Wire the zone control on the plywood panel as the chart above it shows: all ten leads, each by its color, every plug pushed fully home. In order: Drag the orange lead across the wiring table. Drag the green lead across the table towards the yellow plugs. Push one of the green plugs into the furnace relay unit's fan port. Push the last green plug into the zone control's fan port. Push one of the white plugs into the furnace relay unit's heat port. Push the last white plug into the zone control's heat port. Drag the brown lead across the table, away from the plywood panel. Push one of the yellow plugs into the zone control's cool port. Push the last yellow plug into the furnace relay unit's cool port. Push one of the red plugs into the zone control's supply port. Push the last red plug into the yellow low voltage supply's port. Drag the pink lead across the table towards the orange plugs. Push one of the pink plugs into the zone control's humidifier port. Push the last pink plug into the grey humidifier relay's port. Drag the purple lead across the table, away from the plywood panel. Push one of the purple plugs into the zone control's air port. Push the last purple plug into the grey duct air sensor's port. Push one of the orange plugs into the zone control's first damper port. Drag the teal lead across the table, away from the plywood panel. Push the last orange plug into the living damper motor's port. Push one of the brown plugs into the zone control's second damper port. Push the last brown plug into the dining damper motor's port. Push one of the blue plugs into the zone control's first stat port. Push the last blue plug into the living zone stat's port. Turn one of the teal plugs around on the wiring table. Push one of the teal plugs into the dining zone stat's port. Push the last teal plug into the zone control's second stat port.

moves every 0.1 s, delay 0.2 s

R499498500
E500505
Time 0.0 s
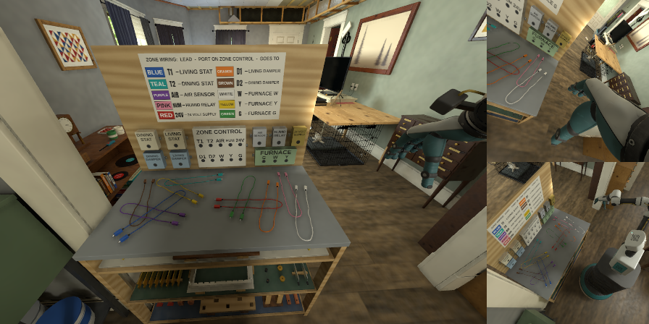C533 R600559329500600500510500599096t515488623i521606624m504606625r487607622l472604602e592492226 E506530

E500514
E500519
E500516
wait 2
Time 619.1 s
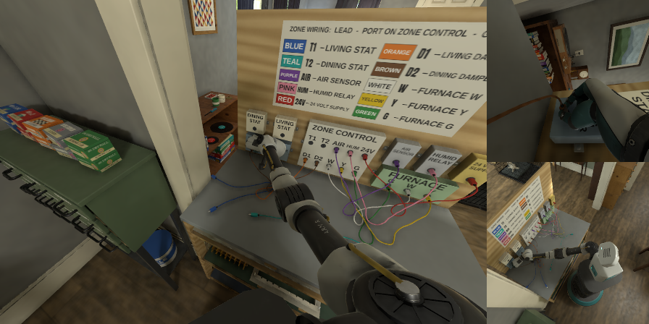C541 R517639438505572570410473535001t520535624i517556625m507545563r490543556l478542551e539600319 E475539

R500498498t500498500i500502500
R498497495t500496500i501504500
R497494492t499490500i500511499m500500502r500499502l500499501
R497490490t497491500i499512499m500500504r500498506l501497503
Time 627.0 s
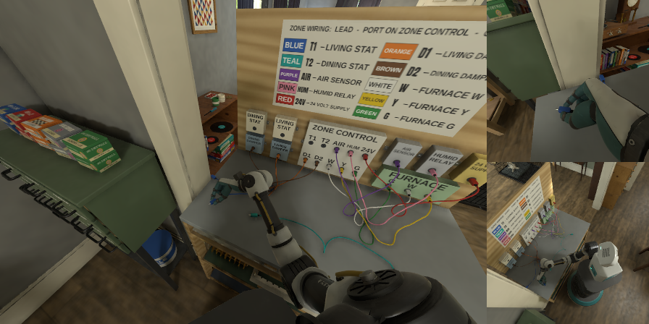C541 R473642353438567459444500583001t515534624i516557626m506544565r490540558l479540553e542634279 E475539

R499440506493509515500
R499441504494510515500m500501499r499501499l500501499
R499441503495510516500
R499440501495510517500
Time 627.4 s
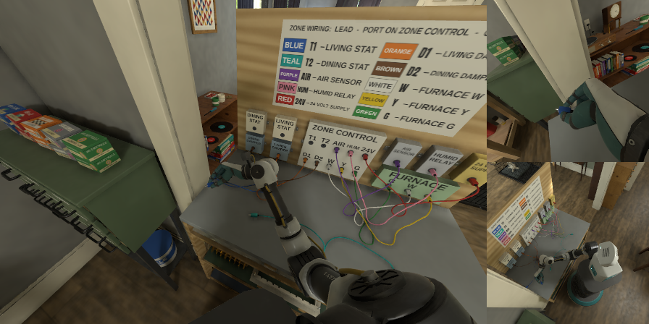C541 R473620357423551462455498589002t514534624i516557626m506545563r490541557l478541551e548631284 E475539

R500440501495510517500t502512496i502487495r500502499
R502441502495510516500t502511497i502488496
R503441502495509516500
R503441502496508516500
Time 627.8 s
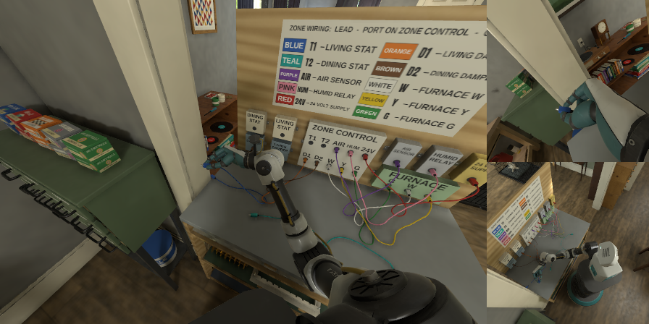C541 R472597358409530471468496595002t514534624i516557626m506545563r490543556l478542551e552629287 E475539

R503440502497508516500
R504441501498508515500
R504440501498507514500
R504440500499506513500
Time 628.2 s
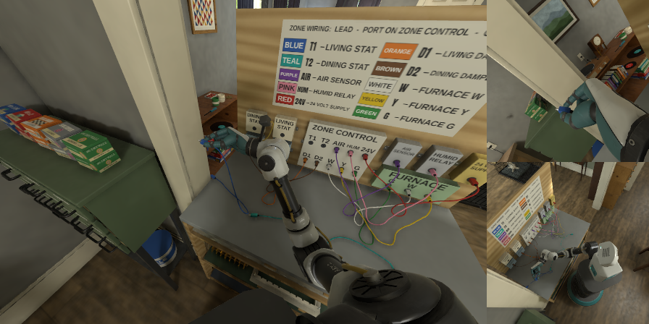C541 R474574360402510480480495598002t515534625i516557626m506545563r490543556l478542550e552627291 E475539

R504439500499506511500
R505439500500507510500
R505439500500507508500
R504439499501506507500
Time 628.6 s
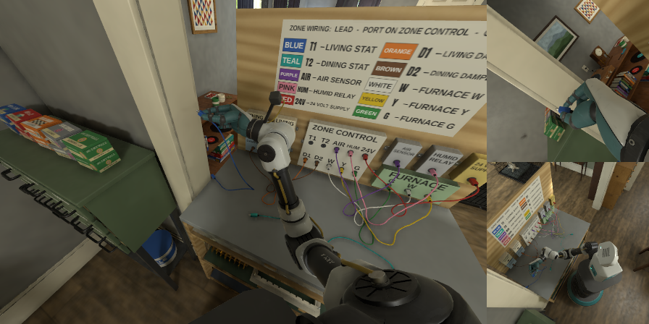C541 R476551361401494488489494599002t515534625i516557626m506545563r490543556l478542550e547623297 E475539

R504439499501506506500
R504439499501506505500
R504438499501506505500
R503438498501506504500
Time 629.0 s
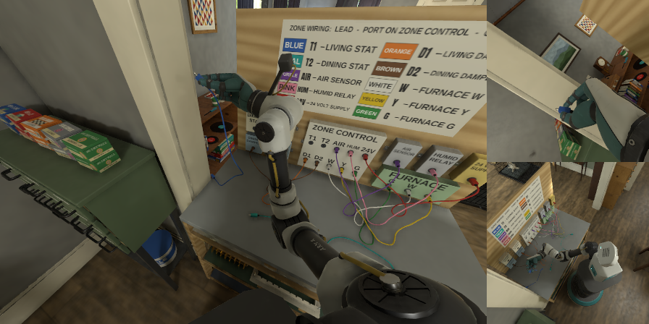C541 R478528362401485496497493600002t515534624i516557626m506545563r490543556l478542550e537615307 E475539

R502439498500506504500
R502439498500507504500
R502439499500507503500
R502438499500507503500
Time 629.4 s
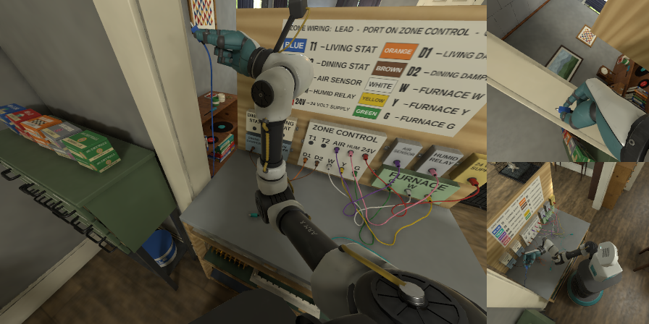C541 R479505362402479504506492600002t515534624i516557626m506545563r490543556l478542550e524599317 E475539

R502438499499506503500
R502439499499507503500t501513496i502487495
R503444499499507503500t501511497i502488496
R502452497499506502500t502514496i503486495
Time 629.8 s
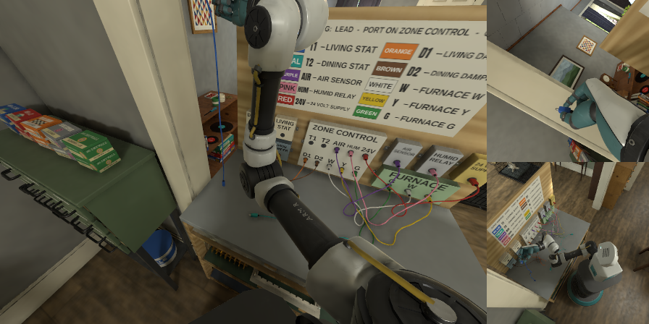C541 R481483363404476512514494599002t515534624i516557626m506545563r490543556l478542550e513579322 E475539

R502466497499504501500t502512496i502488496
R500481497
hold
Rt501511497
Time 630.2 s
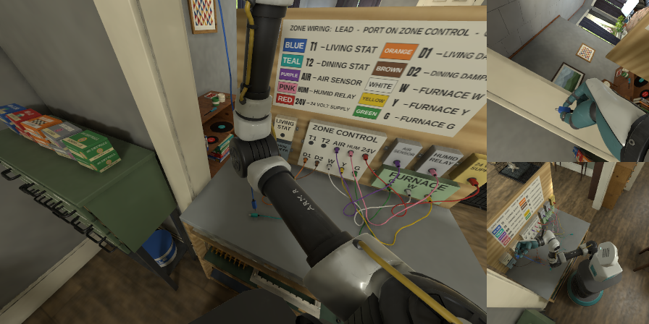C541 R482466363405474519521495598002t515534624i516557626m506545563r490543556l478542550e508561323 E475539

hold
hold
hold
R499499497
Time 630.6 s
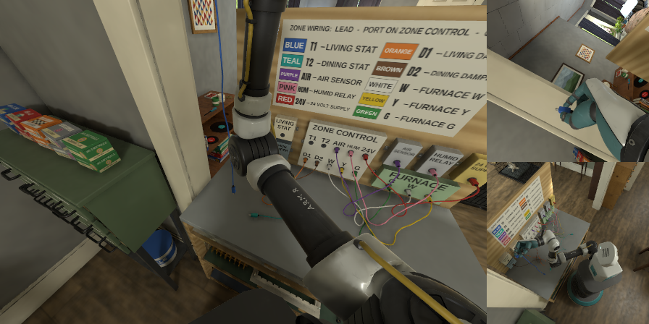C541 R482466364405474519521495598002t514534624i516557626m506545563r490543556l478542550e507560323 E475539

R499499496
hold
hold
hold
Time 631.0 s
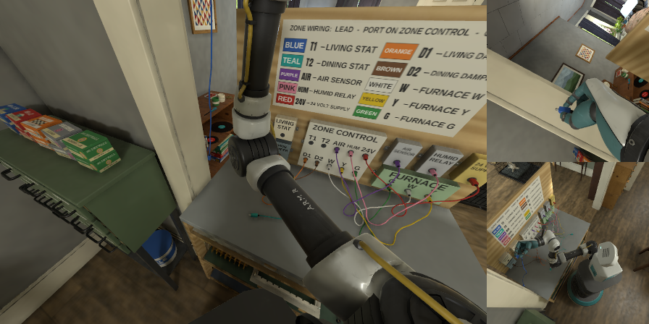C541 R482466363405474519521495598002t514534624i516557626m506545563r490543556l478542550e507560323 E475539

R499498498
hold
hold
hold
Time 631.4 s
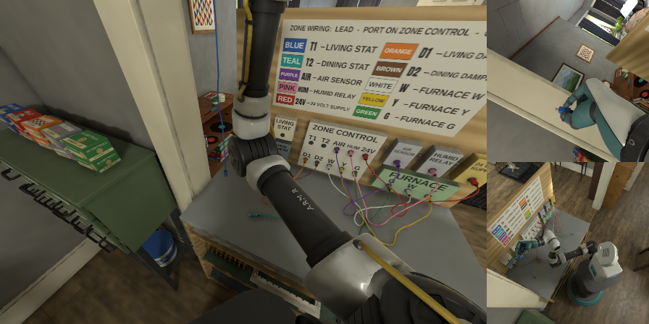C541 R482466363405474519521495598002t514534624i516557626m506545563r490543556l478542550e507560323 E475539

hold
R506512508498504499500
R514526518496508499500
R518542523494512498500
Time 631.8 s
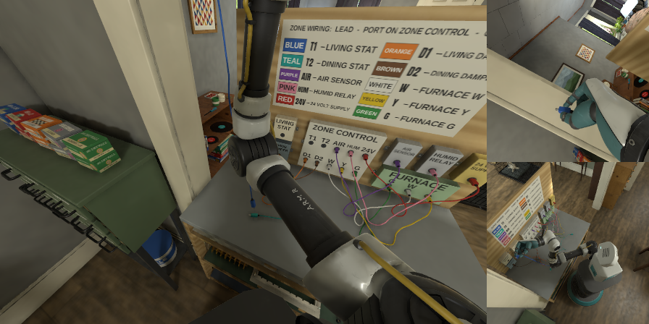C541 R482466363405474519521495598002t514534624i516557626m506545563r490543556l478542550e507560323 E475539

R518548519492513498500
R514551504491514498500t502513496i502488495
R512551487491513499500t502516495i502485494
R514550473491512499500t503518494i503483493
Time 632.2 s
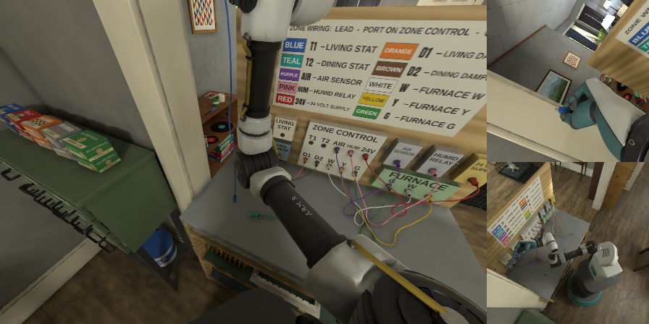C541 R489483372409478536536503593002t514534624i516557626m506545563r490543556l478542550e510570323 E475539

R519547468491511499500t503520493i504481492
R527546470491512499500t503522491i504479490
R531545476491514499500t503524490i501476488
R533542484491517498500t506523491
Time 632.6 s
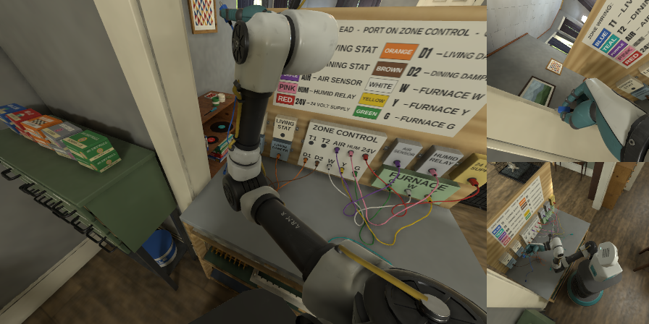C541 R496502364416484552550513586000t514535624i522556626m506545563r490543556l478542550e503583316 E475539

R533538490491518497500
R532534494492519496500t510523491i502477489
R531531495492519495500
R530529495491520494500
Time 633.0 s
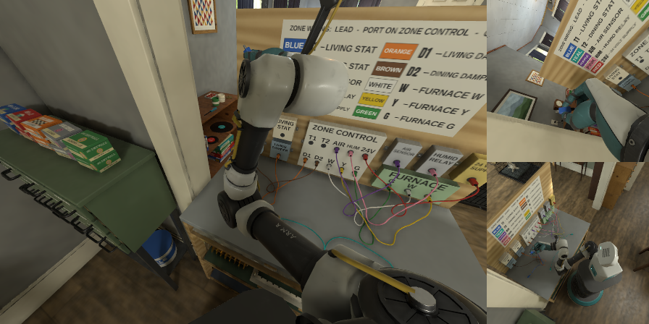C541 R509519360429493570567521571000t511535624i519556625m506545563r490543556l478542550e500592311 E475539

R529527495491519494500
R528528495491519494500
R527528495491519493500t502525490i504478490
R527529494490518492500
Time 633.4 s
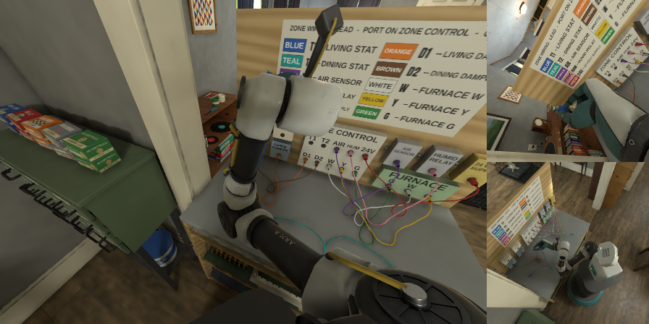C541 R522531359448506585584522549001t518534624i516556625m506545563r490543556l478542550e500598307 E475539

R527530495490518492500
R529532496491517492500t501521492i503480491
R531536499491518491500t501523491i503478490
R533539504492517490500t500516494i502485494
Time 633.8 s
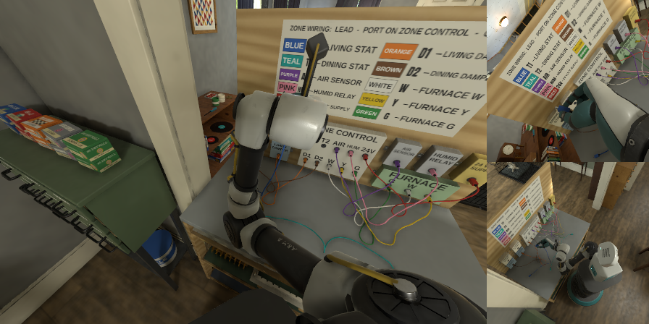C541 R533543358471521593595518525001t517534624i517556625m506545563r490543556l478542550e503605304 E475539

R534541509491516489500t500511496i502490496
R534541516491514489500
R533540521491513490500
R532540527491513491500
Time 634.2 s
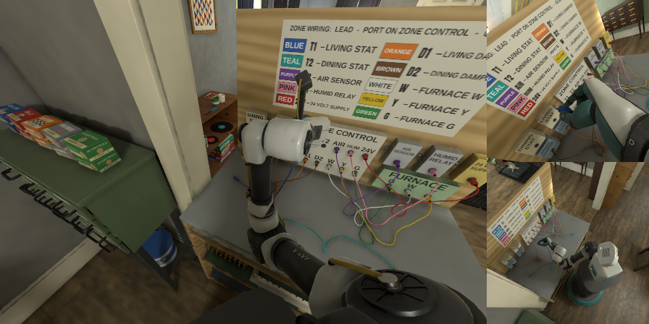C541 R547560360495534594600506503002t516534624i516557625m506545563r490543556l478542550e520618299 E475539

R529539529491512493500t501512497i502487496
R527539532490512496500t500515496i502485495
R525539534490512499500t501517494i503483493
R524539537489512502500t501520493i503480492
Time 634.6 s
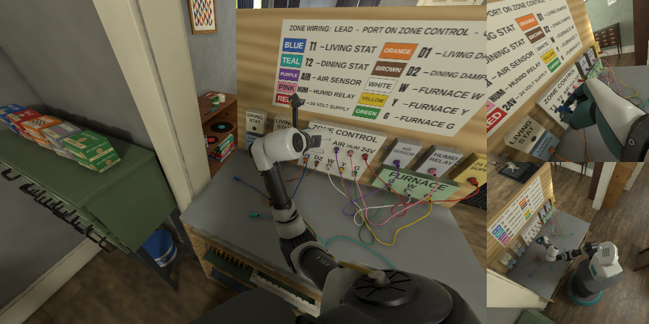C541 R560576371515545588599495486002t516534624i516557626m506545563r490543556l478542550e542625295 E475539

R522538537488512504500t502522491i504478490
R519537536488513507500t502524490i504476489
R517535532488513509500
R514531528490511509500t502523491
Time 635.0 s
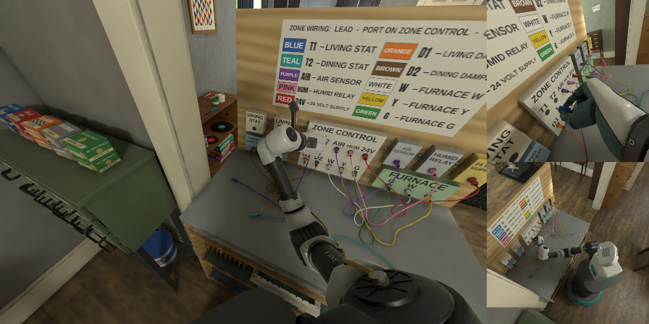C541 R570592384527558577596494471001t516535624i516557626m506545563r490543556l478542550e550621298 E475539

R513527524492509507500
R510523520495505504500
R508518515
R504510508
